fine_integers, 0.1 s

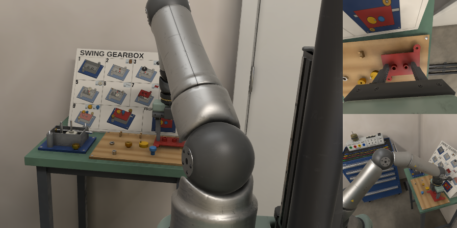R 137 -613 24, 0 -1 -100, -100 6 0, 62. Base. Camera 103 604 502, 2 -95 -31, -100 -4 4
13683,-61256,2443,21517,-22787,13,6154,0,0,0

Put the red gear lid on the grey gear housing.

13684,-61259,2443,21519,-22786,14,2154,4,0,1
